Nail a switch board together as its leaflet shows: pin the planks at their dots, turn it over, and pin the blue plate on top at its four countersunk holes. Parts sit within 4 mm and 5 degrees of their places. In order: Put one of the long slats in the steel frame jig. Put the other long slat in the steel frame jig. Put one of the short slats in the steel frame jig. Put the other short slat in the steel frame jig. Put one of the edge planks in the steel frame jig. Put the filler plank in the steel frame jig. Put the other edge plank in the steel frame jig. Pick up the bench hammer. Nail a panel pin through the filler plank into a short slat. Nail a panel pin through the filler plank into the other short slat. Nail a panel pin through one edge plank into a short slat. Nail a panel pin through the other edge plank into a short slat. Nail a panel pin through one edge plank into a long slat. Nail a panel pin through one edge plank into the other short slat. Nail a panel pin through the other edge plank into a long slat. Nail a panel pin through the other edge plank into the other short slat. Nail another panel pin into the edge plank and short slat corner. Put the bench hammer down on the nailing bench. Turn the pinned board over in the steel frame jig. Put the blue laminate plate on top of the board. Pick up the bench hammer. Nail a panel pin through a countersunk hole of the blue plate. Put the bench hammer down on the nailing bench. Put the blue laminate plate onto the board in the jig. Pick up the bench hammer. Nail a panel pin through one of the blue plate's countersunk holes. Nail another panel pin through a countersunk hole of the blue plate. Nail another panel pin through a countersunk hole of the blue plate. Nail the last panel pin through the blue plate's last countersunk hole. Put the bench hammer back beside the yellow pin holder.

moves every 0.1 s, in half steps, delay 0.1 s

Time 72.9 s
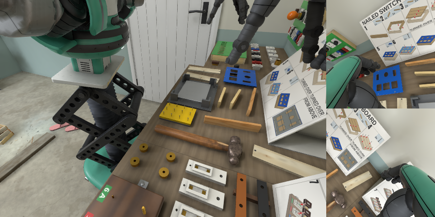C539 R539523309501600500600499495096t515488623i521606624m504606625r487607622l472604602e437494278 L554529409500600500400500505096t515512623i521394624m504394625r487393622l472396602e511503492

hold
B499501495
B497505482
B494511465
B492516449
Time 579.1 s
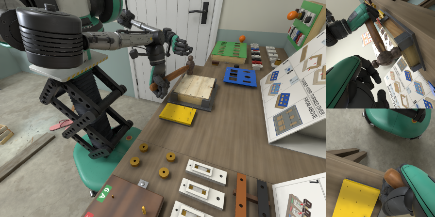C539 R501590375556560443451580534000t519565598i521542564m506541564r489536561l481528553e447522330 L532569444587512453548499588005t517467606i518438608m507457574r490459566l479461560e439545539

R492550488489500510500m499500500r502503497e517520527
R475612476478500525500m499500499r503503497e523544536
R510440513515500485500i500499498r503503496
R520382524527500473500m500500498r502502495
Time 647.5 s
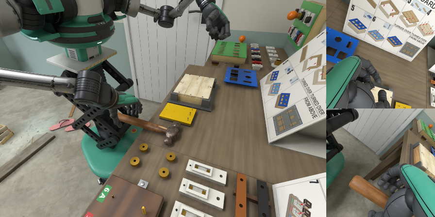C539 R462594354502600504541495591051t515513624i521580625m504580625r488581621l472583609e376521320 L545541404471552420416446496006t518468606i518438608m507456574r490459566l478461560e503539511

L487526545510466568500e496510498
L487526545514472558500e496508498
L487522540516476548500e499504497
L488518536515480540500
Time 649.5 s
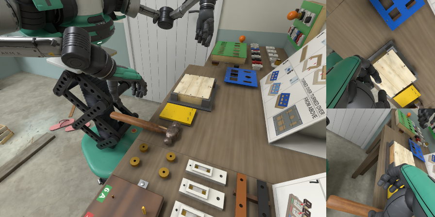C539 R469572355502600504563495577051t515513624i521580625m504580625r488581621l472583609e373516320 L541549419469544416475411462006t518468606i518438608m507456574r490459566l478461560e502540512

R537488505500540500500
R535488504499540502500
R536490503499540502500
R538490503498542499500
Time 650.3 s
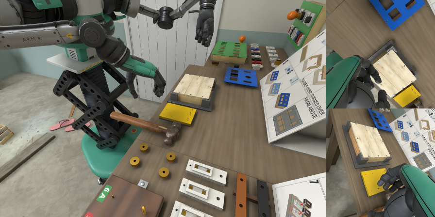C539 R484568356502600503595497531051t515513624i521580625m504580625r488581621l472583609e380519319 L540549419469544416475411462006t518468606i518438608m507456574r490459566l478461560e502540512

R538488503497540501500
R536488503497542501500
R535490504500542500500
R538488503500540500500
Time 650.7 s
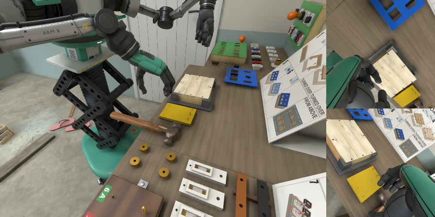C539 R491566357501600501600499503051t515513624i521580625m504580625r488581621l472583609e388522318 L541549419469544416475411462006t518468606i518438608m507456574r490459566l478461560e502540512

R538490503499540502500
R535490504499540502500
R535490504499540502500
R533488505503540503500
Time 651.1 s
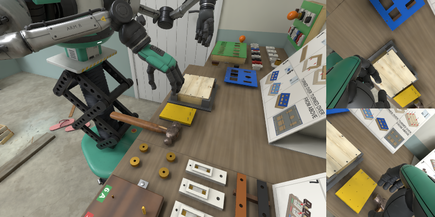C539 R499564357501600502597499475051t515513624i521580625m504580625r488581621l472583609e400526319 L541549419469544416475411462006t518468606i518438608m507456574r490459566l478461560e502540512

R530488507508538506500
R525488507515534506500
R520490509521532507500
R518490510525530509500e532496507
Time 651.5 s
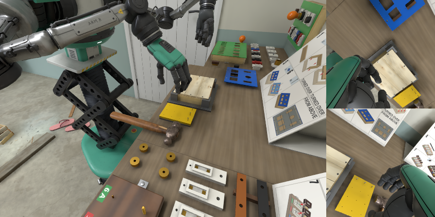C539 R504562359498600510587506451051t515513624i521580625m504580625r488581621l472583609e411528321 L541549419469544416475411462006t518468606i518438608m507456574r490459566l478461560e502540512

R517490512526530509500
R517488512525530507500
R515490511525530507500
R515490511525528507500
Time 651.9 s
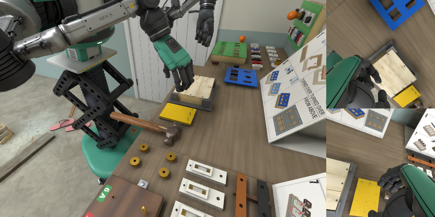C539 R508560362497596528574521436051t515513624i521580625m504580625r488581621l472583609e417528323 L541549419469544416475411462006t518468606i518438608m507456574r490459566l478461560e502541512

R515490511526528509500
R515490511526530509500
R515492511526530509500
R515492511525530507500
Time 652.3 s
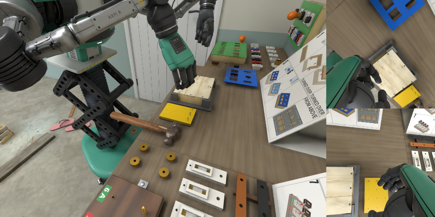C539 R511558365499589546558538428051t515513624i521580625m504580625r488581621l472583609e422529325 L541549419469544416475411462006t518468606i518438608m507456574r490459566l478461560e502540512

R515490511525530507500
R513492510525530507500
R513492510526530509500
R512492512526528509500
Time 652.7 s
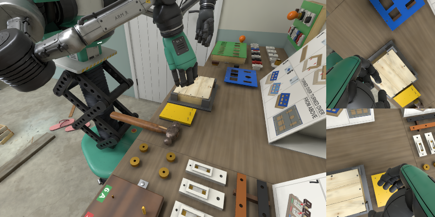C539 R514556368506579561540554426051t515513624i521580625m504580625r488581621l472583609e425531327 L541549419469544416475411462006t518468606i518438608m507456574r490459566l478461560e502540512

R514490513525528507500
R514492513525530507500
R514492513525530507500
R511492514526530509500
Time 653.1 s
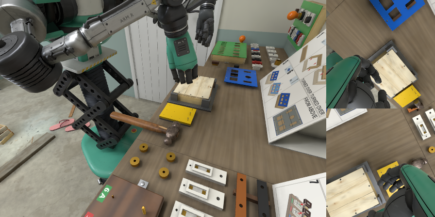C539 R517554370516567573522569431051t515513624i521580625m504580625r488581621l472583609e427533328 L541549419469544416475411462006t518468606i518438608m507456574r490459566l478461560e502540512

R511490514526530509500
R512492512525530507500e503504503
R514494513525530507500 L500504500
R511504514527530508500 L500526500
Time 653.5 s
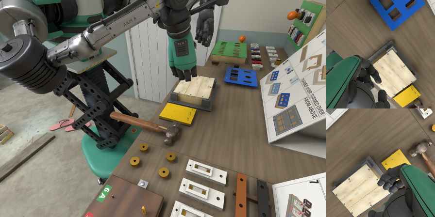C539 R521552373529554579505582443051t515513624i521580625m504580625r488581621l472583609e428534330 L541549419469544416475411463006t518468606i518438608m507456574r490459566l478461560e502540512

R511518514525528507500 L500552500
R508550512517518505500 L500574500
R504574506509510504500 L500580500498500499500
R501576503 L500570500
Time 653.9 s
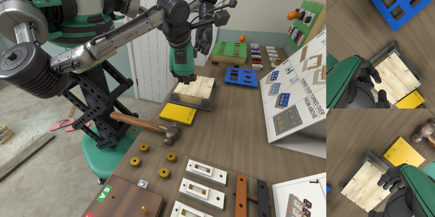C539 R523558376539544581492589456051t515513624i521580625m504580625r488581621l472583609e427538331 L541560418469544416475411463006t518468606i518438608m507456574r490459566l478461560e500544513

R500554500 L500550500
R498528499 L500524500
R498510499 L499510502
hold
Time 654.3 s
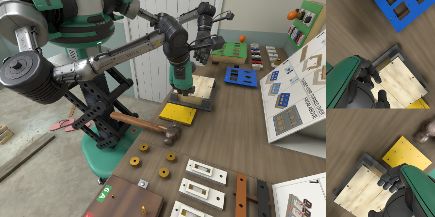C539 R523568376540543581491590457051t515513624i521580625m504580625r488581621l472583609e425543332 L541569419469544415474411463006t518468606i518438608m507456574r490459566l478461560e498548515

hold
L500498500
hold
hold
R500498500
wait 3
Lt500510510i502507501m499503503r499502505l501500505
Lt502506510i502500503m499497508r499499508l501498507
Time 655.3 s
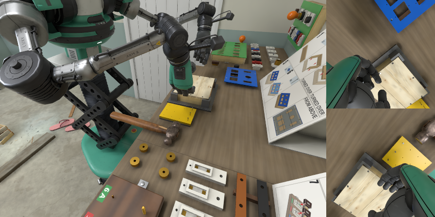C539 R523567376540543581491590456051t515513624i521580625m504580625r488581621l472583609e425543332 L541569419469544415474411463006t518468606i518438608m507456574r490459566l478461560e498548515

Lt502507509i502494504m499497509r498498508l499499507
Lt500510508i501495504m499496509r499497509l498498507
Lt499512507i501497504m500495509r499497508l498498507
Lt498514505i500499503m500495509r500496508l499497507
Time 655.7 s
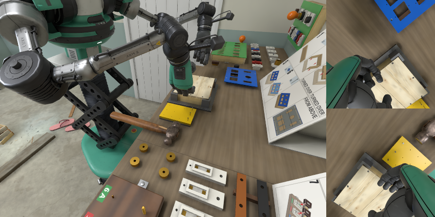C539 R523567376540543581491590456051t515513624i521580625m504580625r488581621l472583609e425543332 L541569419469544415474411463018t520478619i521436613m505454584r489458576l478460568e498548515

Lt498516503i500498503m500494508r500495508l499496507
Lt498517501i500497503m499493508r500494508l500495507
Lt498515500i500497503m500492508r500494508l500495507
Lt498513499i499496503m500492508r500493508l500494506
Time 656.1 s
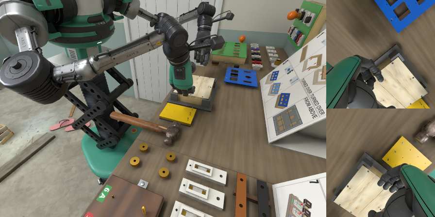C539 R523567376540543581491590456051t515513624i521580625m504580625r488581621l472583609e425543332 L541569419469544415474411463043t517498625i521434617m505447595r488453587l477456578e498548515

Lt499509499i500496503m500491507r500492507l499494506
Li500496503m500490507r500492507l500493506
Li500496502m500489506r500491507l500492505
Rt500483500i500512500m500514500r500514500l502505499 Lt500501500i500496502m500489505r500490506l500493505
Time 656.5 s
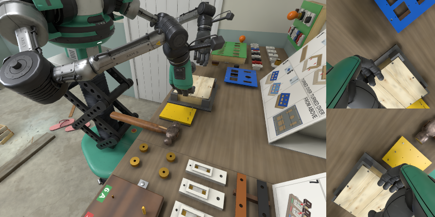C539 R523567376540543581491590456051t515513624i521580625m504580625r488581621l472583609e425543332 L541569419469544415474411463065t515512623i521428621m505436605r488443597l476448586e498548515

Rt501485501i500506501m500516501r500516500l501512497 Li500496502m499488505r500490506l500495504
Rt501486501i500504501m500516501r500514499l501511497 Li500496502m499489504r500490505l500497503
Rt500488499i500502501m500514500r500509500l500509497 Li500496502m500491504r500493504l501497503
Rt500490498i500504501m500511499r500506500l499507498 Li500496502m500494503r500495504l501497503
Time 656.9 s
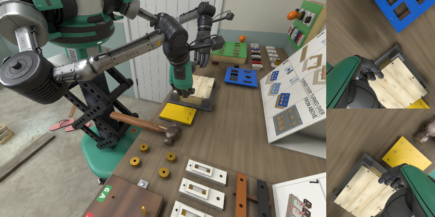C539 R523567376540543581491590456078t515498625i521587626m504596626r488596621l474594607e425543332 L541569419469544415474411463075t515512623i521423624m504421612r489431605l476441592e498548515

Ri500505500l499505498 Li500495501m500495503r500496504l500498503
Ri500505500l499505498 Li500495501m500496503r500497503l500498503
Ri500506500l499505498 Li500495501m500496503r500496503l500498503
Li500496501m500496503r500496503l500497503
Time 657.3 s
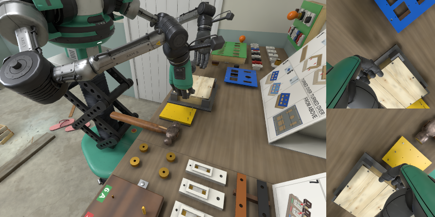C539 R523567376540543581491590456096t515488623i521593627m504607625r487602621l473601604e425543332 L541569419469544415474411463082t515512623i521417626m504413617r489425610l477437596e498548515

Ri500507499 Li500495500m500496503r499496503l500497503
Ri500507498 Li500495500m500496503r499497503l500497502
Li500495500m500496502r500496503l500496502
Lm500495502r500496503l500496502
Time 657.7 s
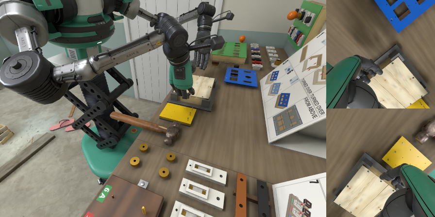C539 R523567376540543581491590456096t515488623i521601626m504607625r487602621l472603603e425543332 L541569419469544415474411463088t515512623i521411626m504408621r488420614l477434600e498548515

Li500492499m500498502r500503503l498506502
Li500497500m500495502r500496502l499504502
Li500497500m500495502r500494502l501502502
Li500498500m500494501r500492501l502491502
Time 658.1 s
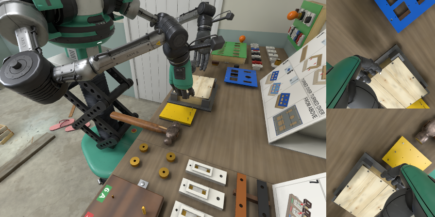C539 R523567376540543581491590456096t515488623i521604625m504607625r487602621l472603603e425543332 L541569419469544415474411463094t515512623i521403626m504403623r488418618l475436602e498548515

Li500497500m500495501r500494502l501490501
Li500497499m500495501r500495501l500491501
Li500496499r500495501l500494501
Li500495499r500495501l500496501
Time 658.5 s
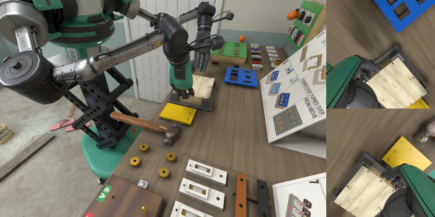C539 R523567376540543581491590456096t515488623i521604625m504607625r487602621l472603603e425543332 L541569419469544415474411463096t515512623i521400626m504395625r488408620l476425604e498548515

Li500498500r500496501l500496501
Li500499500r500496501l499496501
Li500499500r500496501l499496501
Lr500496501l499496501
Ll500496501
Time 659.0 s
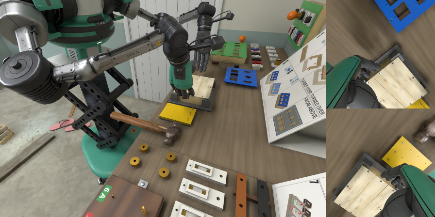C539 R523567376540543581491590456096t515488623i521604625m504607625r487602621l472603603e425543332 L541569419469544415474411463096t515512623i521396625m504394625r488400622l475418606e498548515

Ll500496500
R501506503 L499506497l500495500
R504520506 L499520493l499495500
R507530510 L495530487l499496500
R509530515 L494530484l499496499
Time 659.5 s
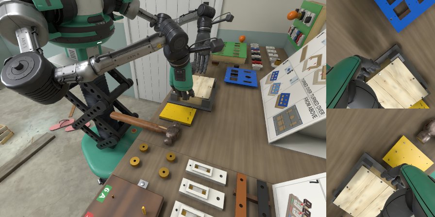C539 R524570377540543581491590457096t515488623i521604625m504607625r487602621l472603603e425544332 L541572418469544415474411463096t515512623i521395625m504394625r488398622l475410607e498548514

R509522519 L491520481l499495499
R509510524 L491510476
R506502520 L491502481l500497499
R503498512501500498500m500499500 L494498489l500497499
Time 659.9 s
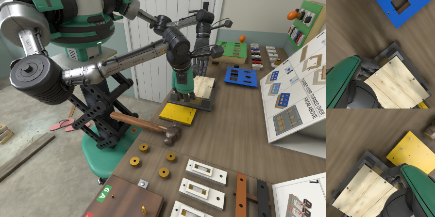C539 R526574380540544581491589456096t515488623i521606624m504608625r487602621l472603603e427546334 L539576414470544416474411463096t515512623i521394624m504392625r488398622l473405606e497551512

Ri500498501m500496501r500499501 Li501503501m500503501r500501500l500497499
Ri500496501m500494502r500498501 L495500491i501505502m500505501r499502500
R503500508i500494502m500491503r500497501 Li501507502m500508501r499503500l499498499
R503496508i500493502m500490503r500496501 L495496491m499509501r499504500l499498499
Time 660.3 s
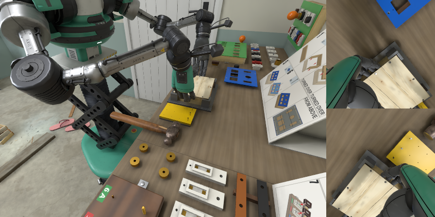C539 R526574380540544580491589455096t515488623i521606624m504608625r488602622l472603603e427545334 L539576414470545416474411462096t515512623i521394624m504392625r487398621l473401605e497550511

R502478510m500489502 L495478491i500507502m499510502
R502456510i501494502m500489502r500497500e507482494 L495456491m499510502l500499500
R501432512502498495500i501493502m501489501r500499500 L492432492496502500500i500507502m499510503r501501501
R499422513501500492500m501490500r500501499 L488422493493502497500i500507502r502500501l500499500
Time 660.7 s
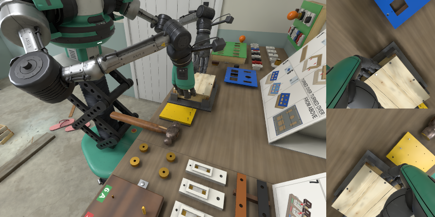C539 R526569380540545580491589455096t515488623i521603625m504606626r487600622l472603603e428544334 L539571414470546416474412461096t515512623i521396625m504394625r487400621l472399604e498549511

R491436516499500482500i500495502m501491500r500503499 L480438496489502486500m500509502r502498501l500497499
R482460521495498472500i499494502m500493500r500504498 L475462498484502476500i500507502m501508501r502497501l499497498
R477478523491498466500i499495501m500494500r500502500 L470480500482502470500m501507500r500497500
R477480523492498464500i498498501m499495501r500500501 L469482502481502470500m501506500r499500499
